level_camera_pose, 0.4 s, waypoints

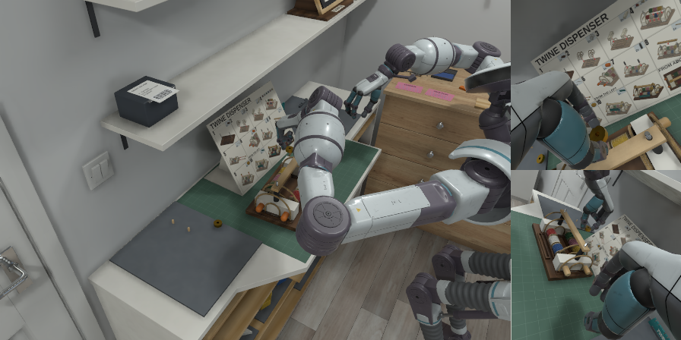R 400 820 1367, -16 98 -6, -93 -17 -32, 28, tips 21 34 153, 30 82 155, 6 82 154. L 116 844 1176, -1 100 0, 89 1 -46, 13, tips 22 -35 153, 24 -79 155, 8 -56 78. Base. Camera 1034, 0 63 78, 100 1 0
R600705592484598494407483468028t500500500i500500500m500500500 L529711544499600500589501454013t500500500i500500500m500500500 B500500500

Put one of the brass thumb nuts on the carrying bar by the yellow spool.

R600705592483598494407482468028i500501500 L543711556500600500588500453000t502491498i502509498
